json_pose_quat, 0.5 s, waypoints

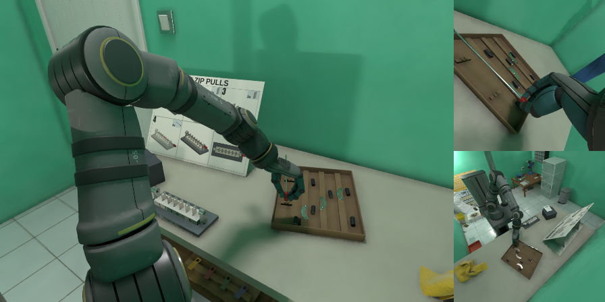R 474 2 77, 4 2 -100, 46 -89 0, 6, tips 13 31 103, 18 49 105, 3 49 105. Base. Camera -45 -219 507, 70 53 -48, 58 -81 -5
{"arm": {"position": [0.474, 0.002, 0.077], "rotation": [0.004, -0.972, -0.236, -0.022], "gripper": 0.006, "thumb": [0.013, 0.031, 0.103], "index": [0.018, 0.049, 0.105], "middle": [0.003, 0.049, 0.105]}, "base": [0.000, 0.000, 0.000]}

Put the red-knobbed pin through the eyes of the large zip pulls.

{"arm": {"position": [0.437, -0.017, 0.092], "rotation": [0.108, -0.892, -0.437, 0.043], "gripper": 0.000, "thumb": [0.016, 0.056, 0.091], "index": [0.017, 0.034, 0.098], "middle": [0.004, 0.041, 0.101]}}
